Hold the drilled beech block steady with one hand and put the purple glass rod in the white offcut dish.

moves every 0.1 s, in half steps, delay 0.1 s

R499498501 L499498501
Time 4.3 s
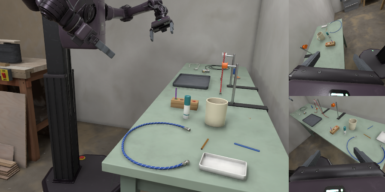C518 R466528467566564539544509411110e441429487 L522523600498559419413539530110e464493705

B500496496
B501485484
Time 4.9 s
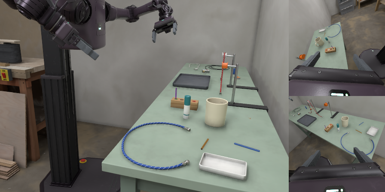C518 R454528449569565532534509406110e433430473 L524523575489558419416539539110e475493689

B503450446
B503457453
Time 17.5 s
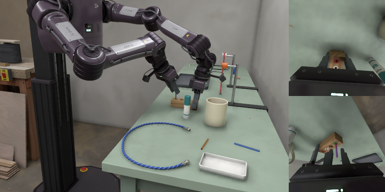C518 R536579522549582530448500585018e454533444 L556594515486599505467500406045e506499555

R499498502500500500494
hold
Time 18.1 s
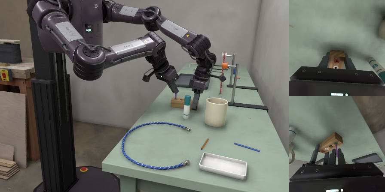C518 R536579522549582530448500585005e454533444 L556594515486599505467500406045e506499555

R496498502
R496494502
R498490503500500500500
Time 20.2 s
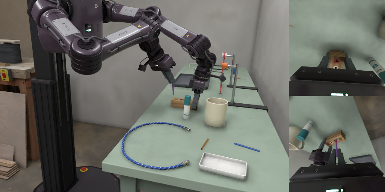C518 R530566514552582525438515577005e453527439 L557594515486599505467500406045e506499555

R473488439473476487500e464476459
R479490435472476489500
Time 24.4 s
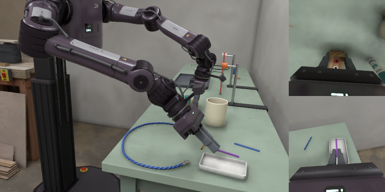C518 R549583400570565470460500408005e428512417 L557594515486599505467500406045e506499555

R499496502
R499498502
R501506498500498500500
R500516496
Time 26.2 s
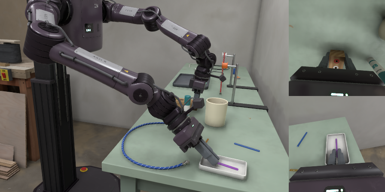C518 R550593399570565470461500408020e430516419 L556594515486599505467500406045e506499555

hold
R499490502 L494498506498500499532
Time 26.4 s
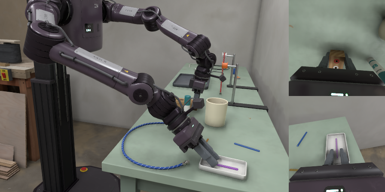C518 R550593399570565470461500408020e430516419 L556594515486599505467500406045e506499555

R499480502
R496468502 L494498506
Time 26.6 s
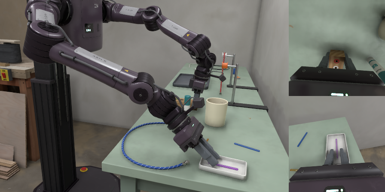C518 R550591399570565470461500408020e430516419 L556594515487599504467500406045e507499555

R491456504
R484444507500500500520
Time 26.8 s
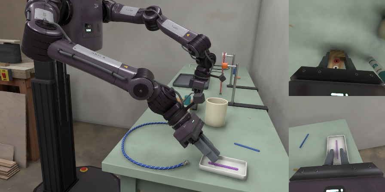C518 R549588399570565470461500408020e429514418 L556594515486599504467500406046e507499556

R478436510
R474438513
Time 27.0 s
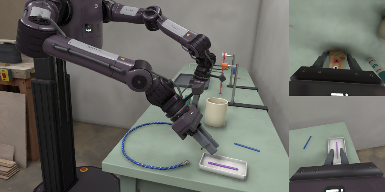C518 R547582400570565470461500408020e427512417 L556594515487599504467500406074e507499556

R471442514
R471452514 L495494504
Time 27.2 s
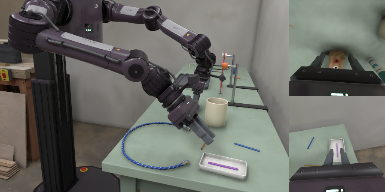C518 R544575401570565470461500408030e423509415 L556594515487599504467500406077e507499556

R474464513 L495486504
R482476511 L498474503
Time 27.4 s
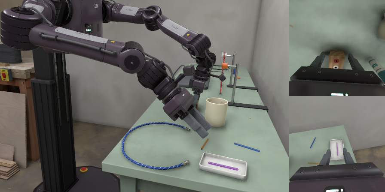C518 R541570402570565470461500408040e419507414 L556593515487599504467500406077e507498556

L500462504
L498452503
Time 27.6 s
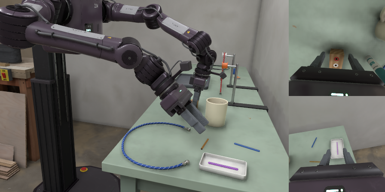C518 R540568403570565470461500408040e417506413 L557590515487599504467500406077e507497556

R499498502 L501442503
L500438504
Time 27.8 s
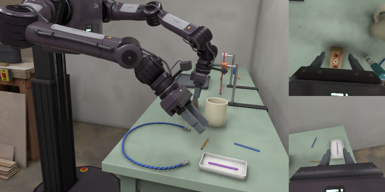C518 R540569403570565470461500408040e417506413 L557584514487599504467500406077e508493557

L499440506
L497448505
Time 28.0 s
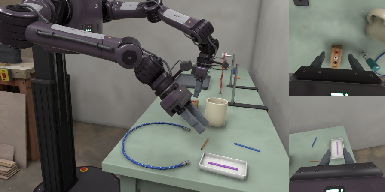C518 R540569403570565470461500408040e417505413 L558578514487599504467500406077e508489557

L497460505e489478491
L495474504e491482492
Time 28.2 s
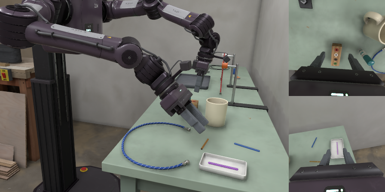C518 R540568403570565470461500408040e417505413 L558572514487599504467500406077e508486557

hold
L494498506
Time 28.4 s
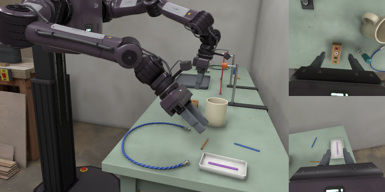C518 R540568403570565470461500408040e417505413 L558570514487599504467500406077e507483557

hold
hold
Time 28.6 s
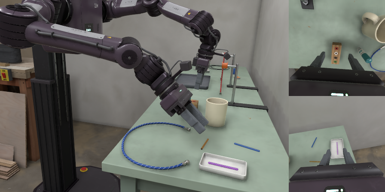C518 R540569403570565470461500408040e417505413 L558570514487599504467500406077e507482558

hold
hold
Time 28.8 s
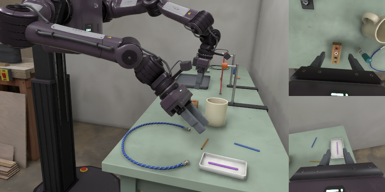C518 R540569403570565470461500408040e417505413 L558570514487599504467500406077e508482558

hold
hold
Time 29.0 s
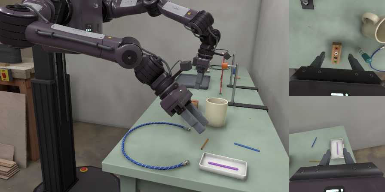C518 R540569403570565470461500408040e417505413 L558570514487599504467500406077e508482558

hold
hold
